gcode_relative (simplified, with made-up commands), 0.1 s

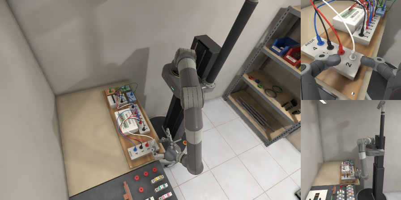R 350 308 948, 38 -82 -42, -91 -42 0, 41, tips 0 -33 159, 30 122 159, 0 31 160, -30 124 157. Base. Camera 681 671 1952, -34 -55 -76, -90 41 11

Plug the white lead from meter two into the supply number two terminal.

G91 G1 X-3.5 Y17.9 Z11.8 A0.0 B0.0 C0.0 S40.5
